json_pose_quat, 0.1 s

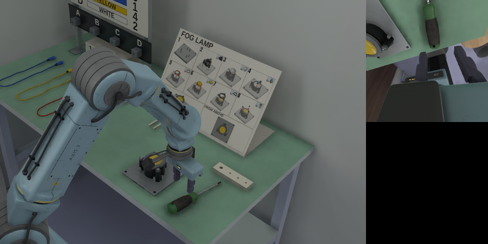R 481 -95 905, 0 -1 -100, -14 -99 1, 46. Base. Camera -241 -696 1807, 62 51 -60, 66 -75 5
{"arm": {"position": [0.481, -0.095, 0.905], "rotation": [0.004, 0.997, -0.072, 0.001], "gripper": 0.046}, "base": [0.000, 0.000, 0.000]}

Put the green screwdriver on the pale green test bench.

{"arm": {"position": [0.481, -0.095, 0.936], "rotation": [0.003, 0.997, -0.072, 0.000]}}
